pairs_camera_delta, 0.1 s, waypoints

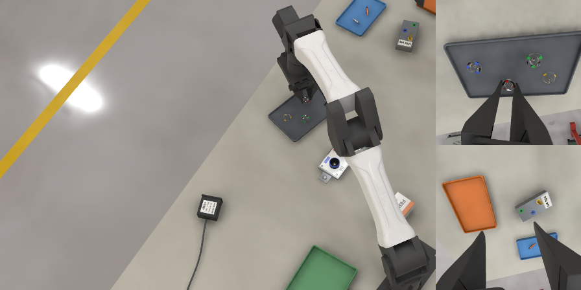R 506 -364 1731, 11 52 85, -63 70 -34, 75. L 211 -113 1741, 7 36 93, -92 38 -8, 19. Camera 1516, -13 -47 -87

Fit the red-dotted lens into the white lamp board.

L: position x=+8 y=+4 z=-30 rotation rx=+0.0 ry=-0.1 rz=-0.1 grip=-1
